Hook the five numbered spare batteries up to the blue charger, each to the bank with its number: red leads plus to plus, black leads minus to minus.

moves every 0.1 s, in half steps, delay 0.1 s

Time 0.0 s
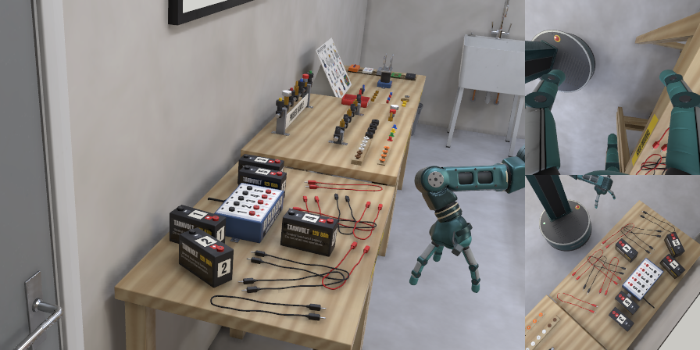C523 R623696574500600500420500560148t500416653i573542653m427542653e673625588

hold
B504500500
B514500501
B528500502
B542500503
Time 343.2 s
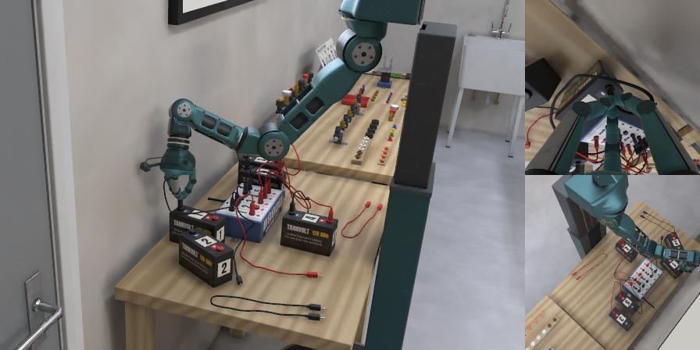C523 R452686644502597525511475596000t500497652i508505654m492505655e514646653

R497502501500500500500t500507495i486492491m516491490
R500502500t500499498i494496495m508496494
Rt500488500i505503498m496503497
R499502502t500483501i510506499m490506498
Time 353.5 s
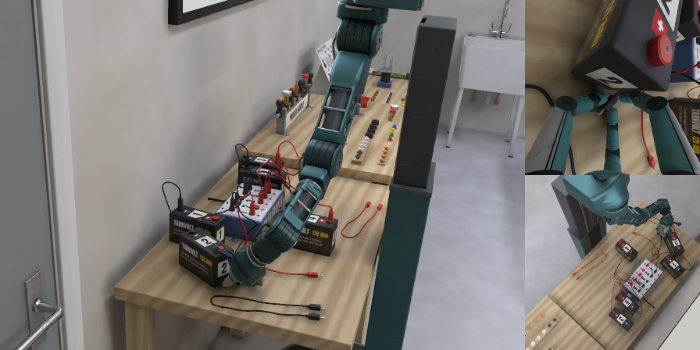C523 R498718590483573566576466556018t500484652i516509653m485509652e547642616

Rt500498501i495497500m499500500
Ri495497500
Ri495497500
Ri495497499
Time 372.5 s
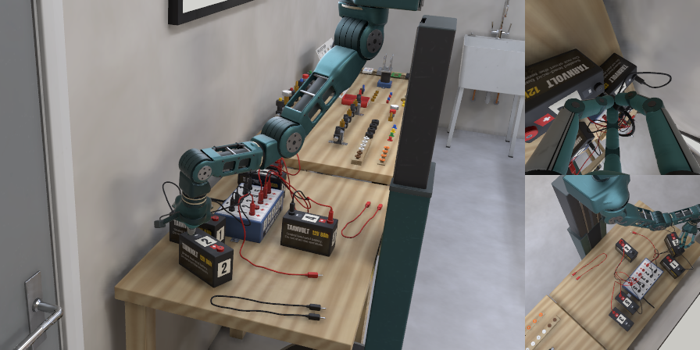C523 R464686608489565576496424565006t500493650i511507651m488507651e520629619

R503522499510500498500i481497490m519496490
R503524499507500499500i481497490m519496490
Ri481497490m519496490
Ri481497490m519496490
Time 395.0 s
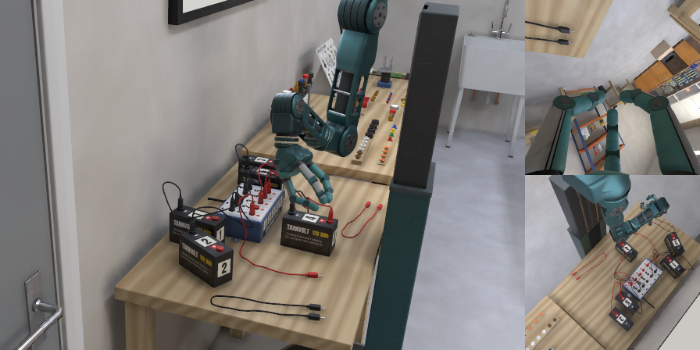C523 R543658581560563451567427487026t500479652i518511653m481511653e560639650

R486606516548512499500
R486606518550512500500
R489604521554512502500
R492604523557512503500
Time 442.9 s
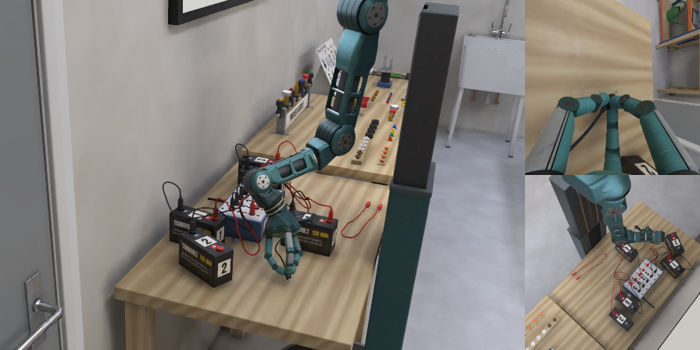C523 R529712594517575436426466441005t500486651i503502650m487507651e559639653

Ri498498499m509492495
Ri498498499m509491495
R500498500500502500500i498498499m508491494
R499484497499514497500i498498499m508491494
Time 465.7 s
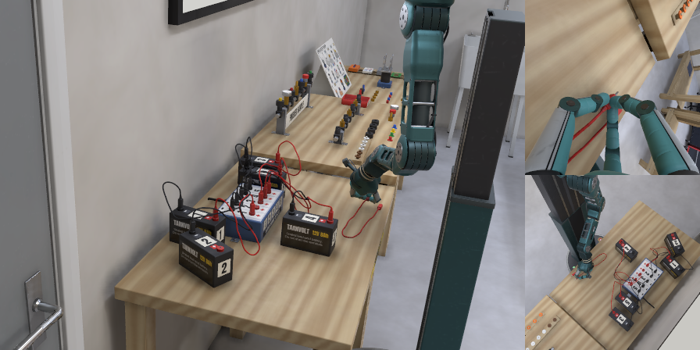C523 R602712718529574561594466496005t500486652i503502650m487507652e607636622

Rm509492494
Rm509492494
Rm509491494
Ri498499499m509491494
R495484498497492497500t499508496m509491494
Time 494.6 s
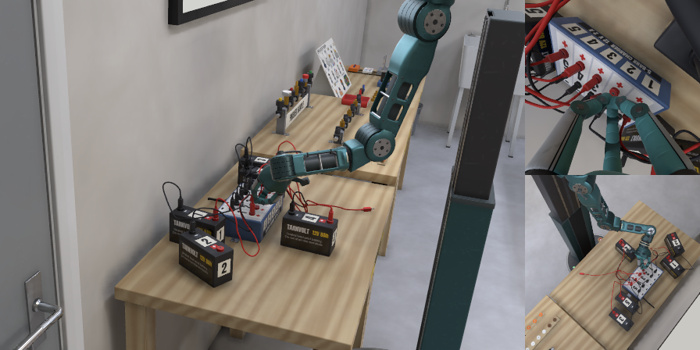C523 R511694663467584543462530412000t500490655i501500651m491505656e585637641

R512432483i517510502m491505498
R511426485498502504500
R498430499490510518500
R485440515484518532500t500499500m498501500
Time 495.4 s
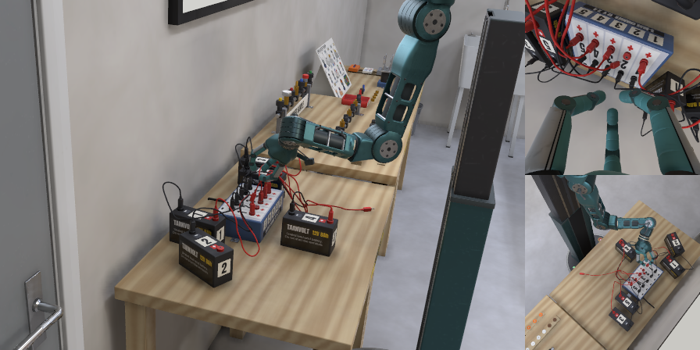C523 R508669664448577538440499420025t500479653i518510653m482510653e590638643

R481482514476540546500
R484488512474540543500
R484492511474542543500
R486496511473544541500
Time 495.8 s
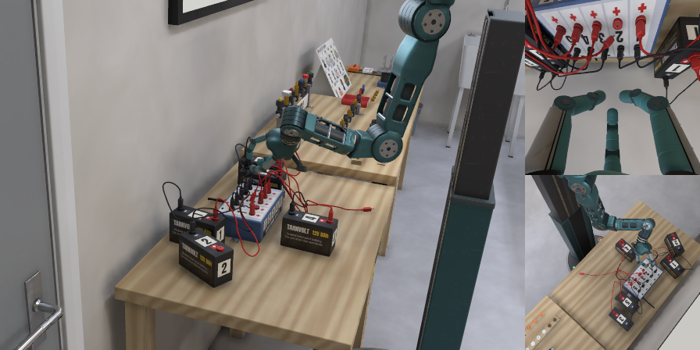C523 R504666667436564542426464443025t500479653i518510653m482510653e590638644

R487498510472546538500
R490498509473548536500
R492498508473548536500
R493498506472550534500
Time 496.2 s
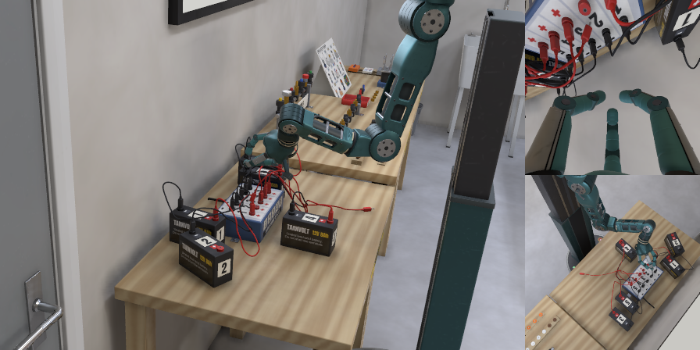C523 R501665669435556551426439473025t500479653i518510653m482510653e589638644

R493498506473550532500
R493496506472552529500
R494496504472552529500
R495496502470552528500
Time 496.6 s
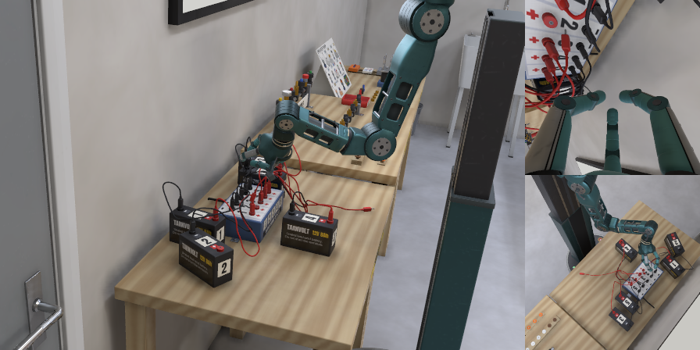C523 R500664670443553563439421512025t500479653i518510653m482510653e585637644

R497498503471552527500
R497498503470554524500
R495500502469554521500
R497502501469554521500
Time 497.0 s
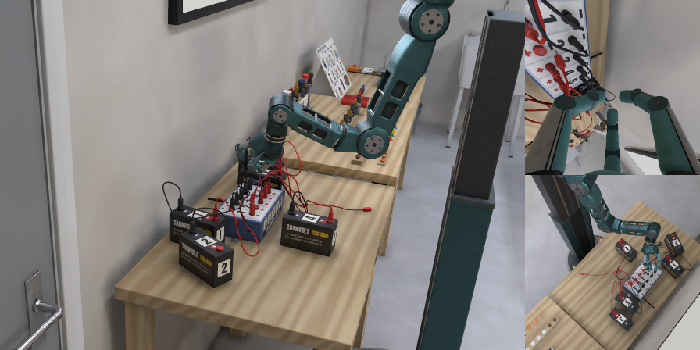C523 R499664671460559571470419551025t500479653i518510653m482510653e579635645

R497504501468554519500
R499508502467556516500
R501510503467556512500
R501514503467556510500
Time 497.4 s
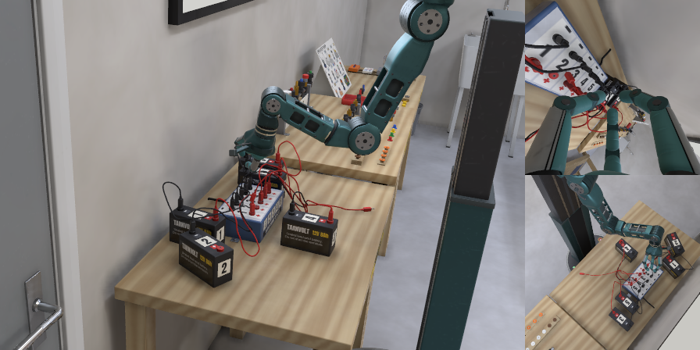C523 R499665671477569568500430571025t500479653i518510653m482510653e575634646

R502514501467554510500
R504516502466556507500
R504516502467556505500
R502518501467556505500
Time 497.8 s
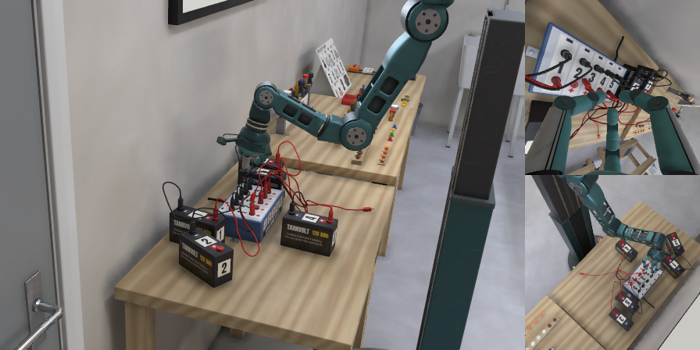C523 R501669671500585553539452578025t500479653i518510653m482510653e570632650

R502520501467556505500
R502518501466556503500
R502518501469552502500
R500522500473546501500
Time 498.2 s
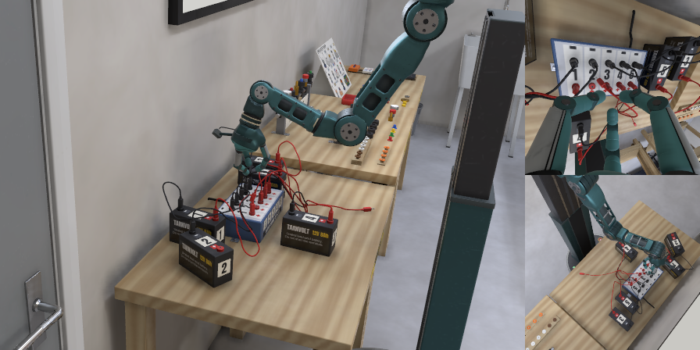C523 R501673670515595528570470565025t500479653i518510653m482510653e568630654

R500534500485528500500
R502546501
R503544499
R501532498
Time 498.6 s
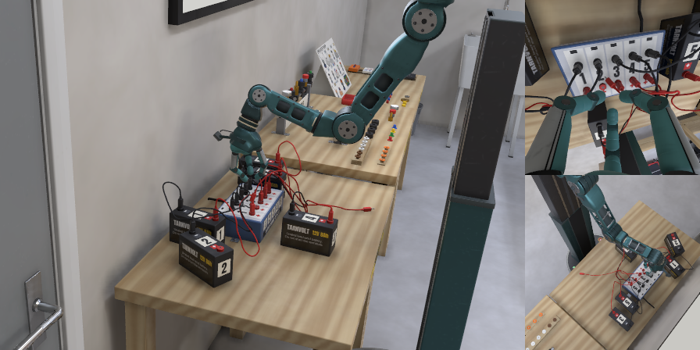C523 R502681670519597516580476555025t500479653i518510653m482510653e569631656

R500518500
hold
hold
hold
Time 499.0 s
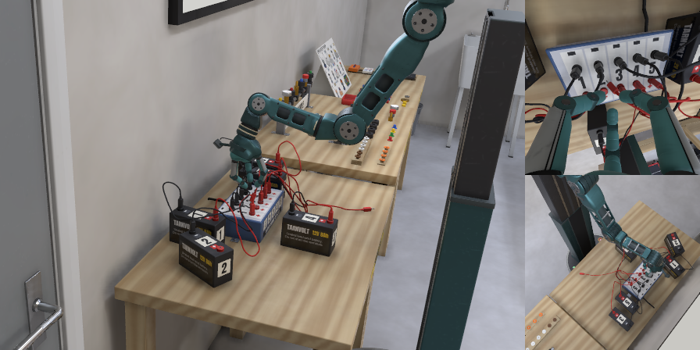C523 R502684670518597516580476555025t500479653i518510653m482510653e569631655

R502518505
R504536511
R505544509
R502540505
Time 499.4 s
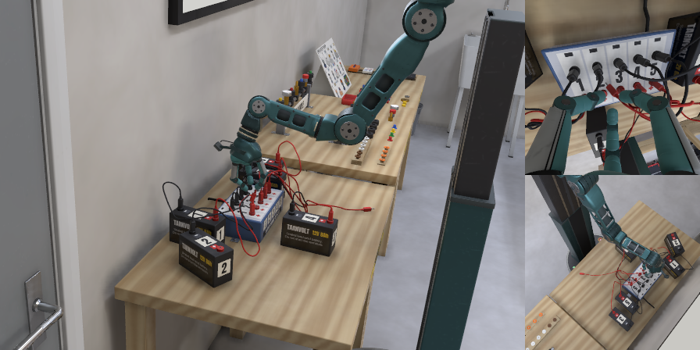C523 R502688671518597516580476555025t500479652i518510653m482510653e570631656

R501534503t500499500
R501526503
R502518501
R500510500
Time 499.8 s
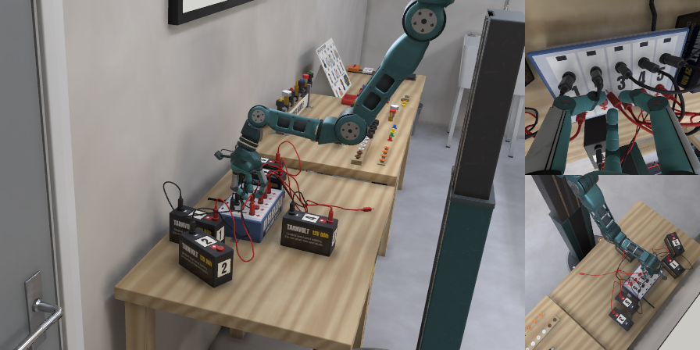C523 R503695672518597516580476555025t500480652i518510653m482510653e570631656

Rt500498501
hold
hold
Rt500505500i495497500m505497500
hold
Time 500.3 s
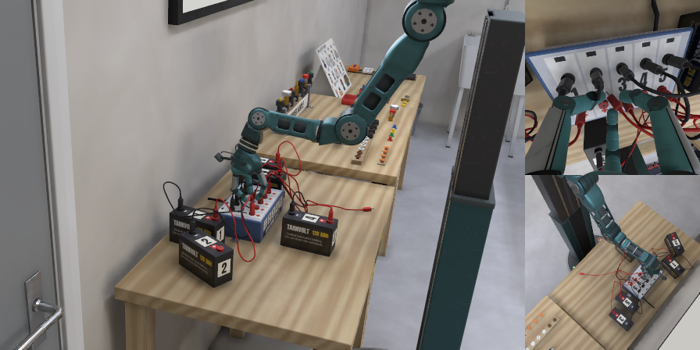C523 R503696672518597516580476555025t500479653i518510653m482510653e570631656

R500502500t500505500m505497500
Rt500505500i495497499m506497499
Rt500505500i499500499m501499499
Rt500505500
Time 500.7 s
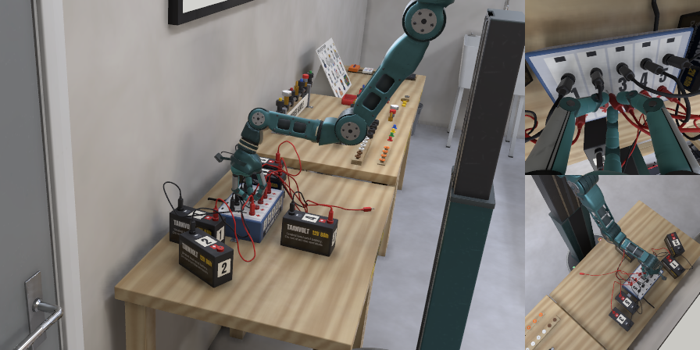C523 R503696672518597516580476555014t500486652i514508653m486508653e570631656

Rt500505500
Rt500505500
Rt500505500
Rt500503498i496498498m505497498
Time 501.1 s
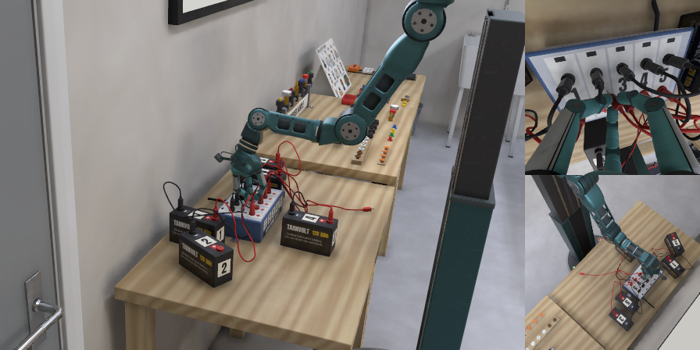C523 R503696672518597516580476555011t500492653i514508652m486508653e570631656

Rt500506496i490494495m510494495
Rt500508495i487492494m514492493
R499496502
R499492502i488493494
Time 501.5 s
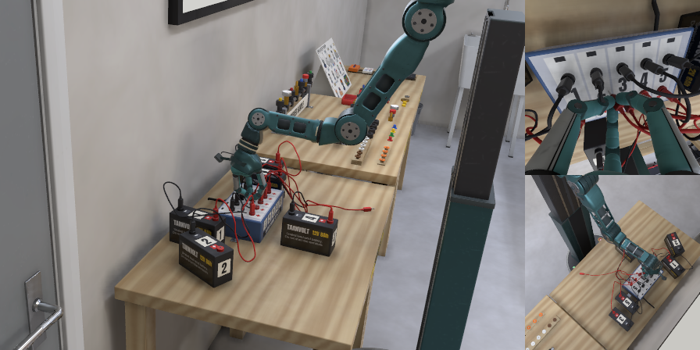C523 R503696672518597516580476555005t500496650i513507652m488507652e570631656

R499486502
R502480501t500505497i487493493
R502480501m513492493
R500484500500502500500t500506497
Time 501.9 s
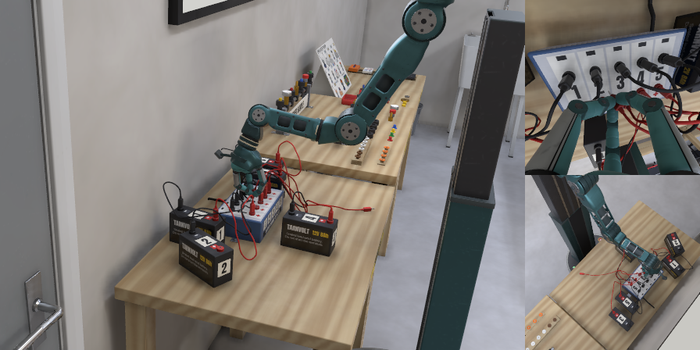C523 R503692672518597516580476555005t500496650i512507652m488507652e570632656

R500490500i487492492m514492492
Ri486492492
hold
Rt500506496m515491491
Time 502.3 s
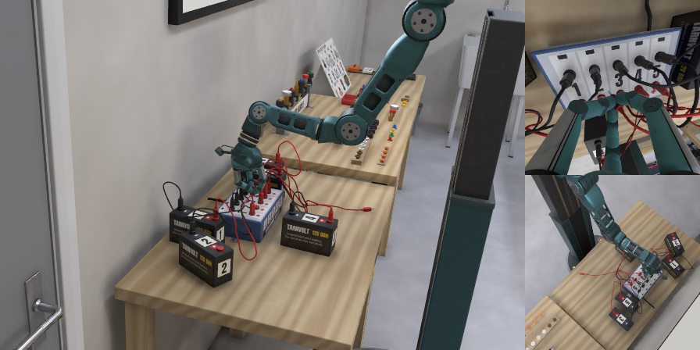C523 R503691672518597516580476555004t500497650i512507652m488507652e570632656

Ri485492491
Rt500507496
Ri485491491m516491491
Rm516491490
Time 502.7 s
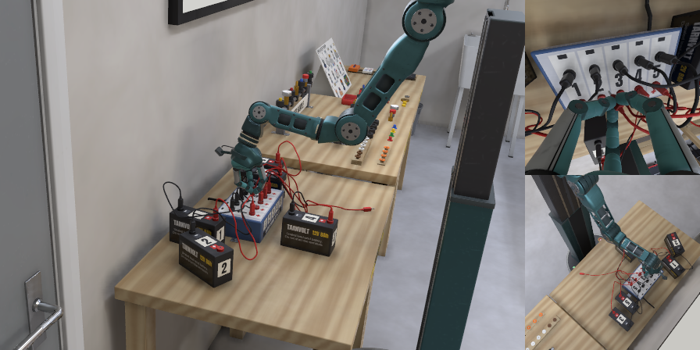C523 R503691672518597516580476555004t500497650i512507652m488507652e570632656

Rt500507496i484491491m517490490
R500500491504498491500
R501502483510496478500
R501502477515496470500
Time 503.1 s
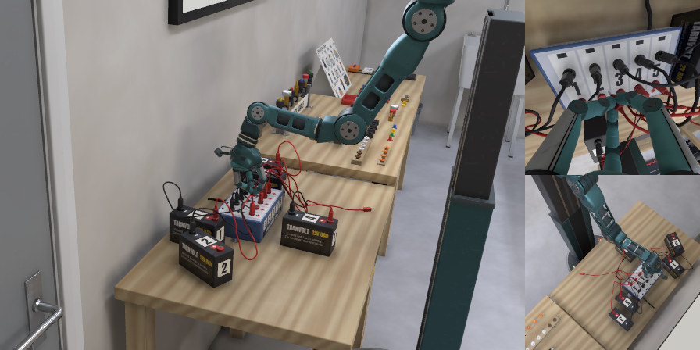C523 R503691671525595519577469555004t500497650i512507652m488507652e567630655

R502502475516498468500
R502502475515498470500
R503502477513496471500
R503502484510498478500
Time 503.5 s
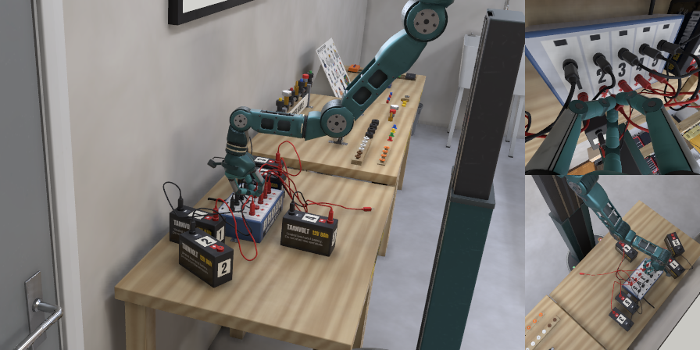C523 R504692666544585530567447552004t500497650i512507652m488507652e556623652

hold
R501500498
hold
hold
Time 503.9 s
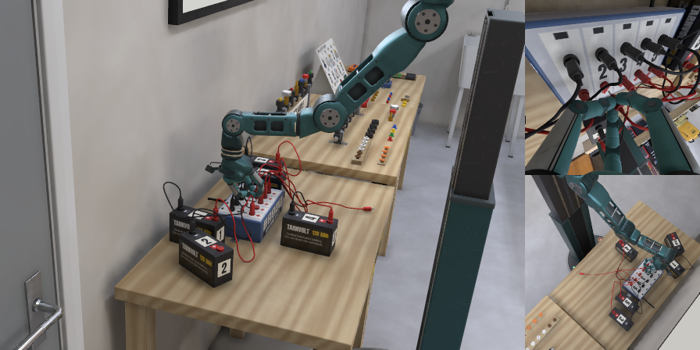C523 R504691665548582532565443551004t500497650i512507652m488507652e553621651

R500500500500498500500
hold
hold
hold
R500502500
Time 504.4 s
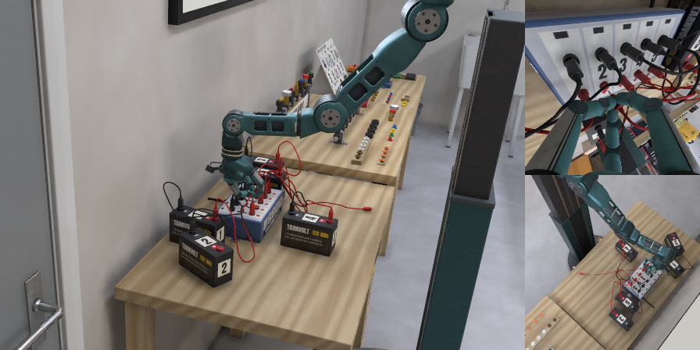C523 R504691665547582532564443551004t500497650i512507652m488507652e553622651

R503514499
R503526497501500498500
R503528499
R500520500
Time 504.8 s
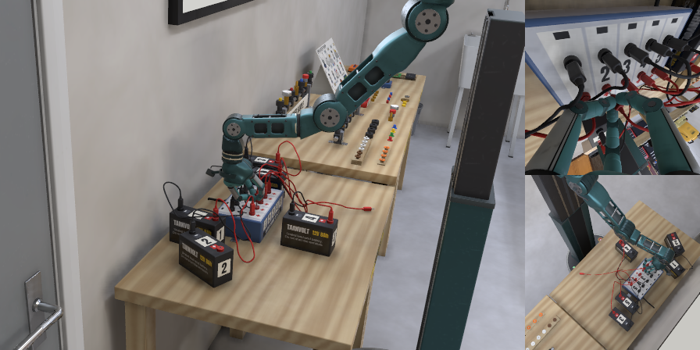C523 R505695665548582532564442551004t500497650i512507652m488507652e552621651

R500508500
hold
hold
R502506501
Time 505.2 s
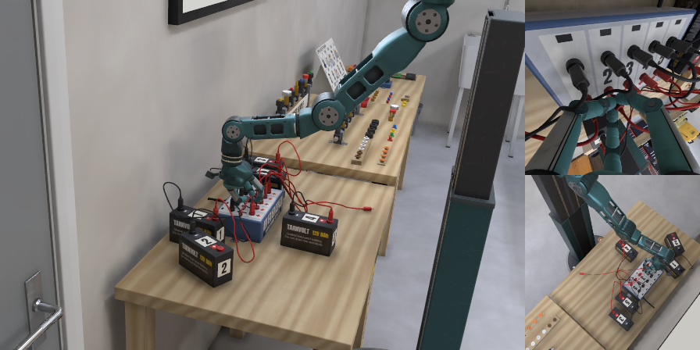C523 R505696665548582532564442551004t500498649i512507652m488507652e551620651

R504508502
R504508502
hold
R504508502
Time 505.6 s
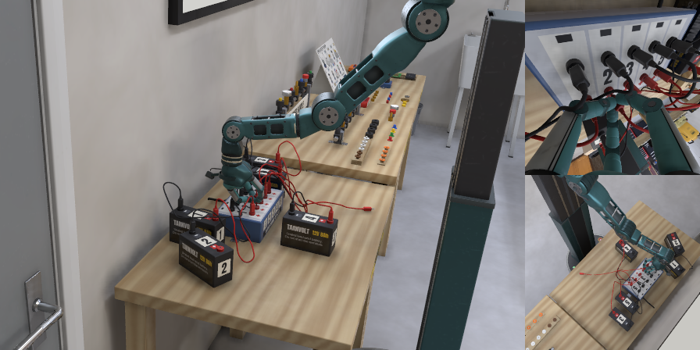C523 R505696665548582532564442551003t500498649i512507652m488507652e551620651

hold
hold
hold
hold
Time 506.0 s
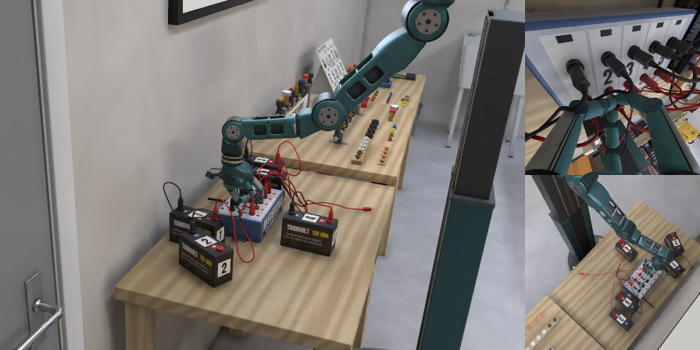C523 R505696665548582532564442551003t500498649i512507652m488507652e551620651

hold
R505510504
hold
hold
